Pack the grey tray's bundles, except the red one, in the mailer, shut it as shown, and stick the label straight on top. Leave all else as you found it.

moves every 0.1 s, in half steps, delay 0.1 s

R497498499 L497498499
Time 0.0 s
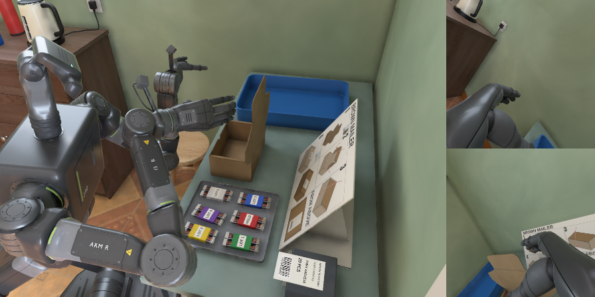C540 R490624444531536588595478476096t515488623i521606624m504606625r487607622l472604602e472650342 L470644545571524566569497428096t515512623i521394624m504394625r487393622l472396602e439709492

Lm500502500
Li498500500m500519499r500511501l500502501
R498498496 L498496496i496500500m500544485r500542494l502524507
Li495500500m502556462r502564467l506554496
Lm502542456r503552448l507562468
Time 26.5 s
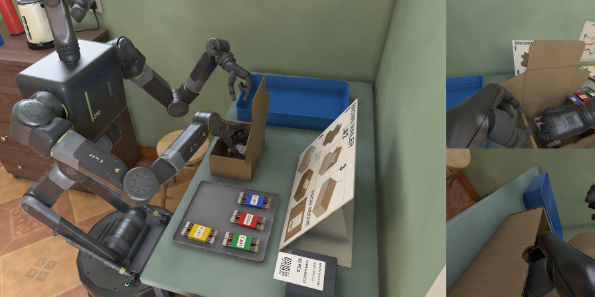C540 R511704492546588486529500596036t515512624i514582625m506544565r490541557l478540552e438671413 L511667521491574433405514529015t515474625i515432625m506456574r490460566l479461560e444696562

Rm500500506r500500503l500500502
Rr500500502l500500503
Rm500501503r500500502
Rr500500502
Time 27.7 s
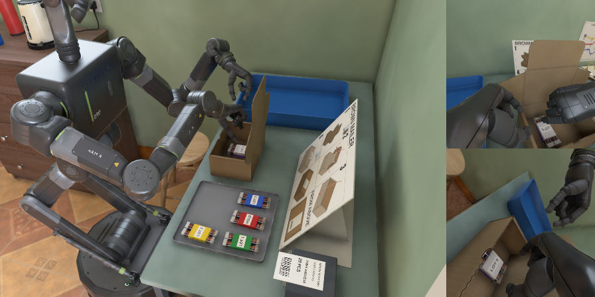C540 R507682488546587486529500596037t516511624i515582625m506544574r490540566l479539560e442661407 L511667521491574433405514529015t515474625i515432625m506456574r490460566l479461560e444696562

R467482409501502502500
R463492398
R459498395499502503500
R459500393t500502500i500499500
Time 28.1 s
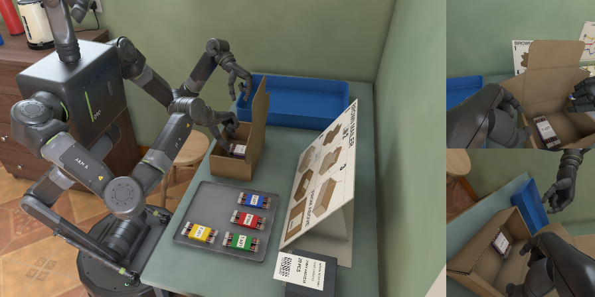C540 R501679470546588486530500595037t516511624i515582625m506544574r490540566l479539560e435661394 L511667521491574433405514529015t515474625i515432625m506456574r490460566l479461560e444696562

R459506393501502502500t500501500
R459512395501504502500
R459520395
R459524399499502503500
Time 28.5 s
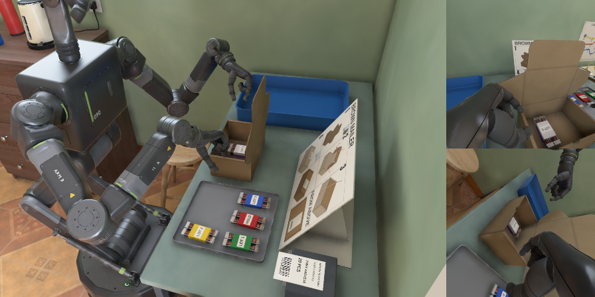C540 R492681447545588485532500595036t516512624i515581625m506544574r490540566l479539560e420662377 L511667521491574433405514529015t515474625i515432625m506456574r490460566l479461560e444696562

R457526399
R457526399501502502500
R458526400501502502500
R459526398501504502500
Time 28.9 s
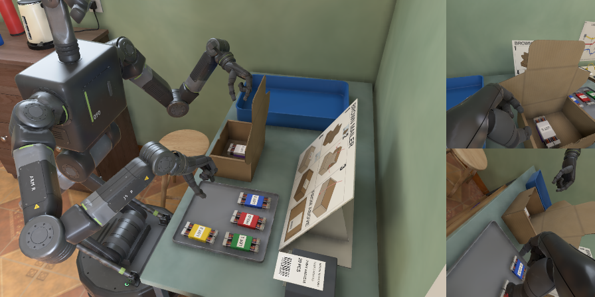C540 R483687425544589485533500594036t516512624i515581625m506544574r490540566l479539560e400660364 L511667521491574433405514529015t515474625i515432625m506456574r490460566l479461560e444696562

R459526398
R461526407499502503500
R477514442
R493504481
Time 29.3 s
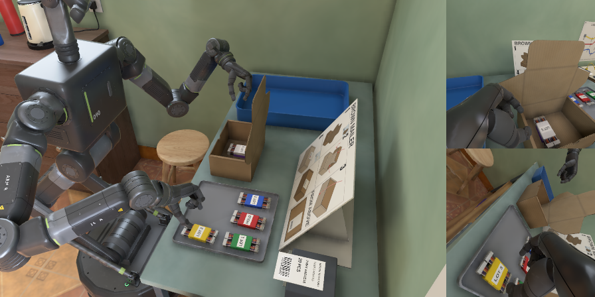C540 R474693404542589484535500594036t516512624i515581625m506544574r490540566l479539560e380654356 L511667521491574433405514529015t515474625i515432625m506456574r490460566l479461560e444696562

hold
hold
hold
hold
R499498503
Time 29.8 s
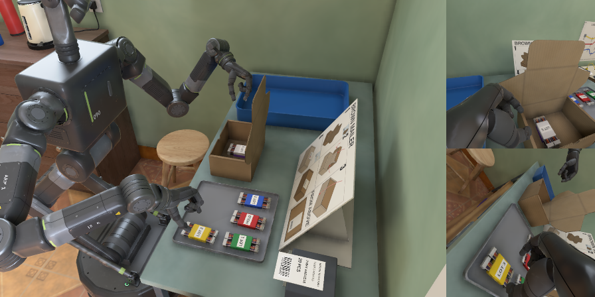C540 R474693403542589484535500594036t516512624i515581625m506544574r490540566l479539560e378653356 L511667521491574433405514529015t515474625i515432625m506456574r490460566l479461560e444696562

hold
R499498503
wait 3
R508520498e505502502
R516542496
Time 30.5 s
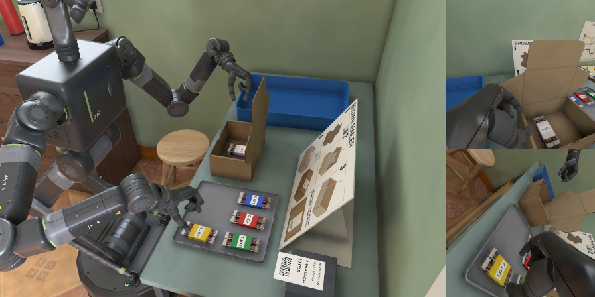C540 R474693404542589484535500594036t516512624i515581625m506544574r490540566l479539560e378653356 L511667521491574433405514529015t515474625i515432625m506456574r490460566l479461560e444696562

R514548497
R507542496
R502536499
R498532501
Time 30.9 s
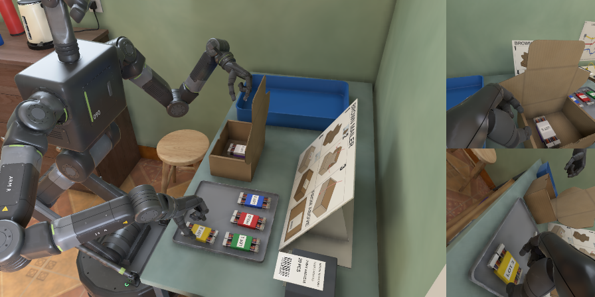C540 R477703403542589484535500594036t516512624i515581625m506544574r490540566l479539560e380656357 L511667521491574433405514529015t515474625i515432625m506456574r490460566l479461560e444696562

R498518501
hold
R498500501500500500500i500501500
Rt500502500i500497500
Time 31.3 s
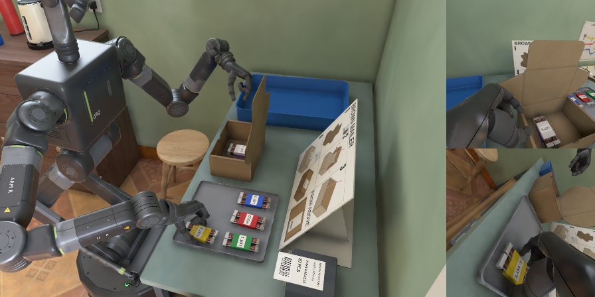C540 R477707403542589484535500594036t515512624i515581625m506544574r490540566l479539560e380658358 L511667521491574433405514529015t515474625i515432625m506456574r490460566l479461560e444696562

Rt500505500i500495500
hold
Rt500505500i500495500
Rt500504500i500495500
Rt500504500
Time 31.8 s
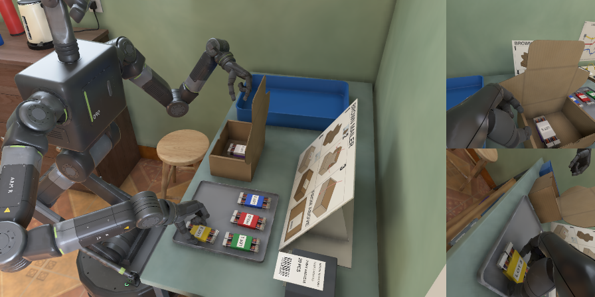C540 R477707403542589484535500594029t515516624i514577625m506544574r490540566l479539560e380658358 L511667521491574433405514529015t515474625i515432625m506456574r490460566l479461560e444696562

Rt501503500i501496500
Rt501511498i502488498m500500498r500500498l500500498
Rt502519496i503480496m500500497r500500497
Rt502521496i503479495m500500497l501500497
Rt502522496i503477495m500500497r500500497
Rm500500497r500500497l501500497
Rm500500497
Rm500500497r500500497l500500498
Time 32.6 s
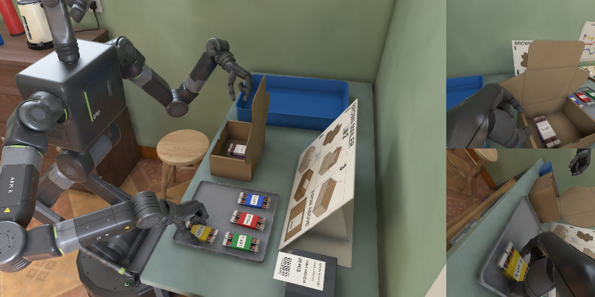C540 R477707403542589484535500594026t515518624i515575625m506544569r490540561l479540556e380658358 L511667521491574433405514529015t515474625i515432625m506456574r490460566l479461560e444696562

Rm500500497r500500497l500500498
R499496498
R498466501m500500497r500501498l500501498
R502434508
R507428528
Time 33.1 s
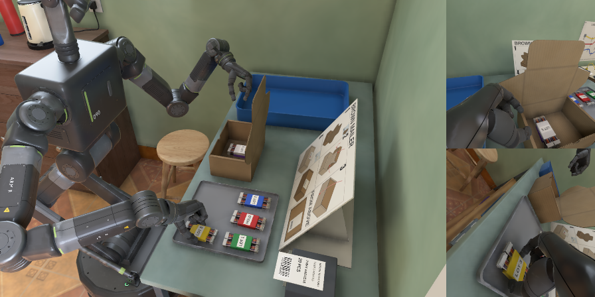C540 R477704403542589484535500594026t515518624i516575625m506544566r491540558l479540553e380657357 L511667521491574433405514529015t515474625i515432625m506456574r490460566l479461560e444696562

R515442551499498498500m500501498r499501499l500501499
R524452573499496498500
R530462588499496498500
R532466594499496498500i502478495r500501499l500501499
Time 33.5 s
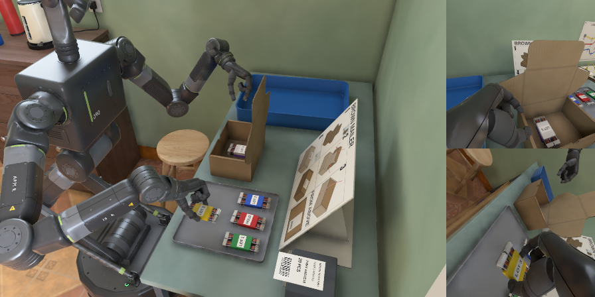C540 R480691413543589484534500594027t515518624i516575625m506545563r490541557l479541552e388657359 L511667521491574433405514529015t515474625i515432625m506456574r490460566l479461560e444696562

R533466595501496497500
R531466594501496497500
R530468593
R530470593498498496500
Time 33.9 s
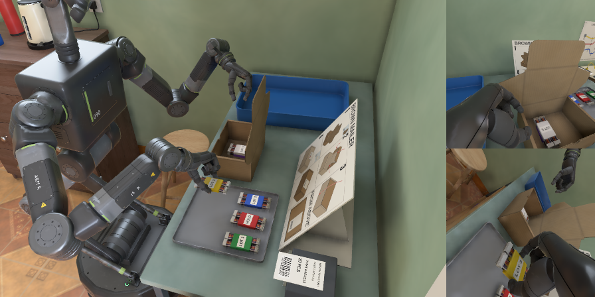C540 R488685433545588486531500595027t515518624i515575625m506545563r490542556l478542551e406661367 L511667521491574433405514529015t515474625i515432625m506456574r490460566l479461560e444696562

R531476594e580498555
R533482595499498498500t502520495i502479495r500501500
R533490595
R533496595
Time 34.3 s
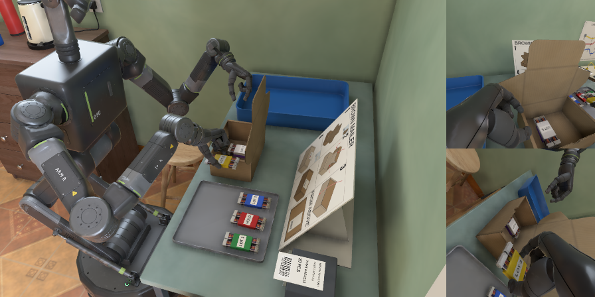C540 R495680454546588485530501595027t515518624i515575625m506545563r490542556l478542551e424661379 L511667521491574433405514529015t515474625i515432625m506456574r490460566l479461560e444696562

R533498595
R533498595t501521496i503478495
R533500595
R535500594
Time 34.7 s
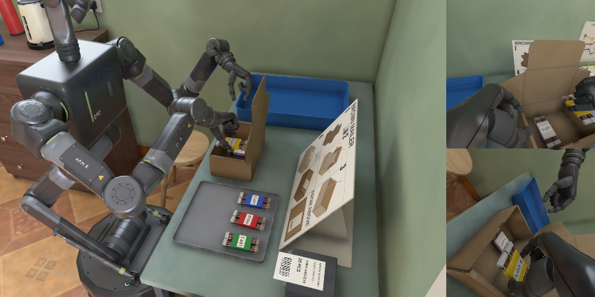C540 R503680475545588485529501596027t516518624i514575625m506545563r490543556l478542551e437661397 L511667521491574433405514529015t515474625i515432625m506456574r490460566l479461560e444696562

R531500587
R519498555
Rt501521496i503480496
R498498496
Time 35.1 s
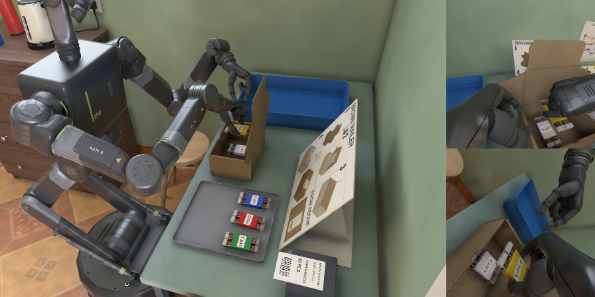C540 R510680493545588485530501596027t515518624i514575625m506545563r490543556l478542551e445659413 L511667522491574433405514529015t515474625i515432625m506456574r490460566l479461560e444696562

hold
R497498499501498497500
R497498499t500519496
R499516498500500500500i502480495
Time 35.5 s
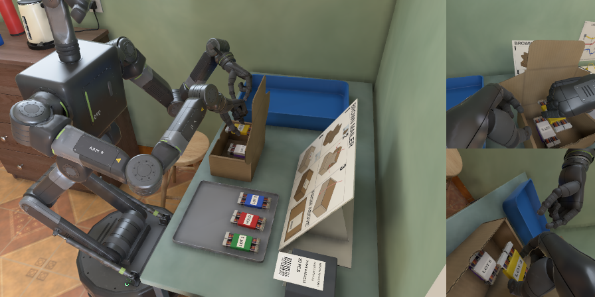C540 R510680493546587486529500596027t515518624i515575625m506545563r490543556l478542551e444659413 L511667521491574433405514529015t515474625i515432625m506456574r490460566l479461560e444696562

R501550497
R503572496
R503572496
R501562497
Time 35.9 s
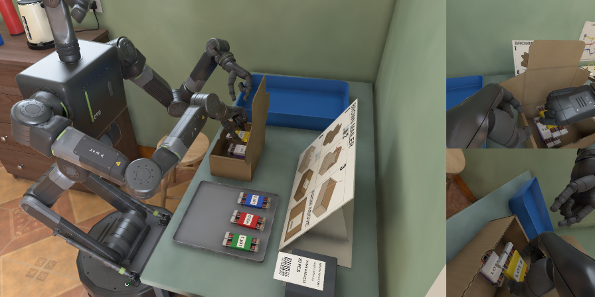C540 R511690492546588486529500596027t515518624i514575625m506545563r490543556l478542551e442664413 L511667521491574433405514529015t515474625i515432625m506456574r490460566l479461560e444696562

R499546498
R497528499t501510499i502490499
R496512500t500501500i500499500
Rt500499500i500501500
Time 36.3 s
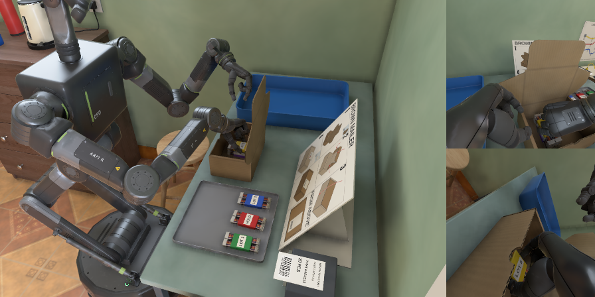C540 R511701492546587486529500596027t515517624i514575625m506545563r490543556l478542551e440669413 L511667521491574433405514529015t515474625i515432625m506456574r490460566l479461560e444696562

Rt500499500i500502500
Rt500498500i500502500
Rt500498500i500502500
Rt500495500i500505500m500499504r500498503l501498502
Rt500496500m500498507r500497504l500499503
Rt500498500m500498508r500498506l501498506
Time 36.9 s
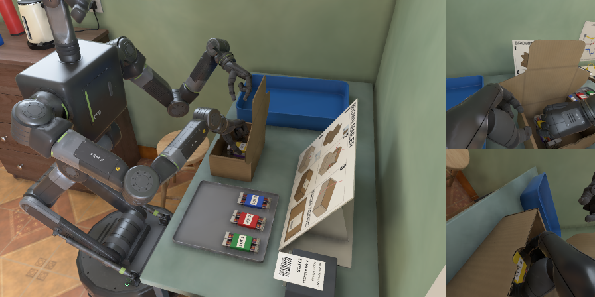C540 R511701492546587486529500596033t515513624i514579625m506544563r490543557l478542551e439669413 L511667521491574433405514529015t515474625i515432625m506456574r490460566l479461560e444696562

Rm500500506l500499504
Rm500501505r500500503
Rr500500502l500500502
Ri501500500r500500502
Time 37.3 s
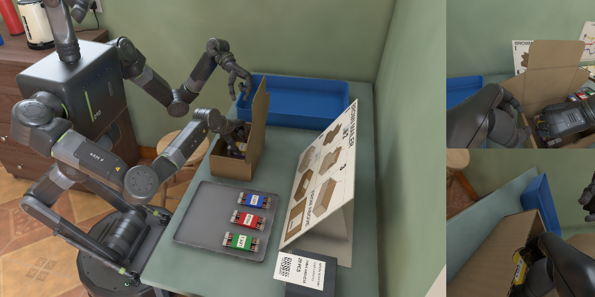C540 R511701492546587486529500596036t515511624i514582625m506543572r490540563l478540557e439669413 L511667521491574433405514529015t515474625i515432625m506456574r490460566l479461560e444696562

Rr500500502l500500502
Rr500500502
hold
hold
R498498496l501499501
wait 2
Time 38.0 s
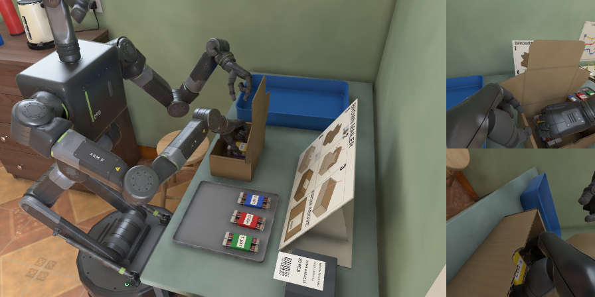C540 R511701492546587486529500596036t515511624i515582625m506544574r490540566l478540559e439669413 L511667521491574433405514529015t515474625i515432625m506456574r490460566l479461560e444696562

hold
R493456499
R488416499
R486404494
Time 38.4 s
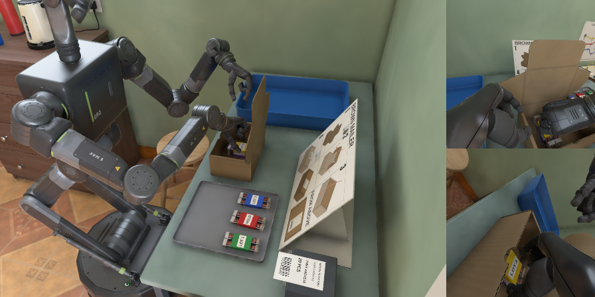C540 R510693492547587486529500596036t515511624i515582625m506544574r490540566l479539560e441666412 L511667521491574433405514529015t515474625i515432625m506456574r490460566l479461560e444696562

R482418482
R475442456e498474456
R471470430
R465486410
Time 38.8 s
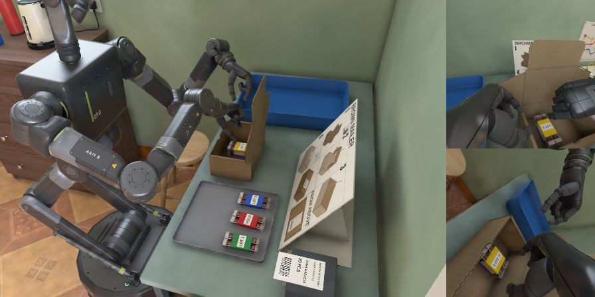C540 R506680486547587486529500596036t515511624i515582625m506544574r490540566l479539560e442661407 L511667521491574433405514529015t515474625i515432625m506456574r490460566l479461560e444696562

R464494404500498500500
R464498399
R468498402t501501500i500499500
R475504403500498500500
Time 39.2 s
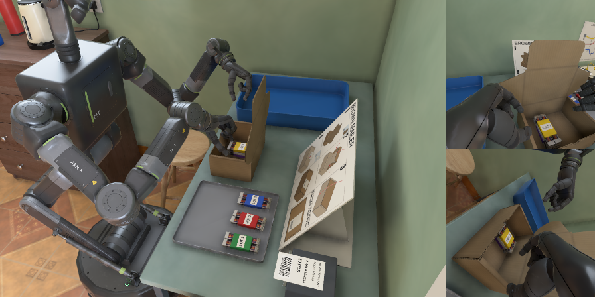C540 R499679465547587486528500596036t515511624i515582625m506544574r490540566l479539560e432662389 L511667521491574433405514529015t515474625i515432625m506456574r490460566l479461560e444696562

R485508400
R498514400
R508518397499500498500
R511522400
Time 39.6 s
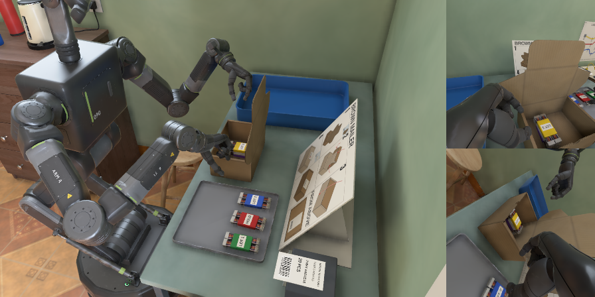C540 R497682443548587487527500596035t515512624i515581625m506544574r490540566l479539560e419661375 L511667521491574433405514529015t515474625i515432625m506456574r490460566l479461560e444696562

R512522397
R513520399500498500500
R513522399
R514522401499498498500
